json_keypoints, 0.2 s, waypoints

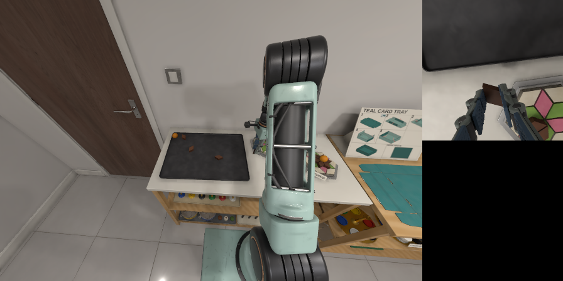R 524 -84 102, -1 0 -100, 99 16 -1, 25. Base. Camera -1 140 714, 68 4 -73, 6 -100 0
{"arm": {"points": [524.6, -83.2, 221.9, 501.5, -87.4, 102.1, 545.8, -80.0, 101.7]}, "base": [0.0, 0.0, 0.000]}

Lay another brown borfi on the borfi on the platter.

{"arm": {"points": [568.7, -116.6, 220.9, 547.5, -120.8, 100.9, 590.2, -115.2, 100.9]}, "base": [0.0, 0.1, 0.000]}
